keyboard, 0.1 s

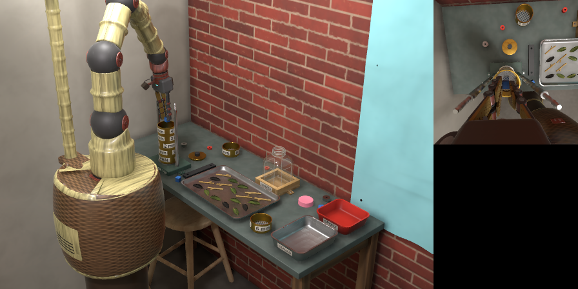R -217 1043 2369, 9 99 7, 64 0 -77, 17. Base. Camera 2046, 0 45 89, 100 0 0

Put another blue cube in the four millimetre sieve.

> f1 x8
